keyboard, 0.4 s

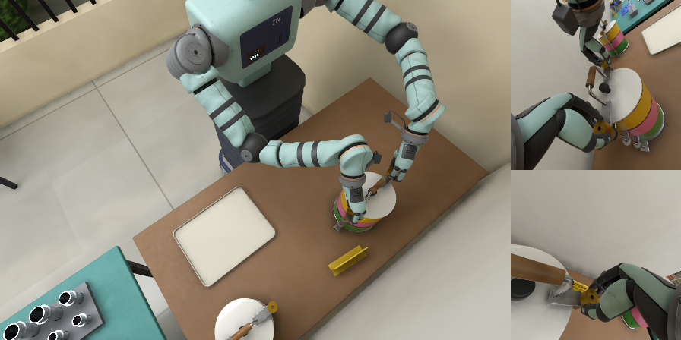R 233 811 245, 0 100 0, 13 0 -99, 20, tips 12 22 105, 18 56 106, 3 55 105. L 371 811 366, 0 100 -1, 25 1 97, 21, tips 14 -22 105, 18 -56 106, 3 -55 105. Base. Camera 1020, -5 90 43, 100 6 0

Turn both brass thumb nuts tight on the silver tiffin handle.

R> z11 thumb 1 -7 0 index -1 6 0 middle 0 6 0 L> z12 thumb -1 6 0 index 0 -8 -1 middle 1 -7 1
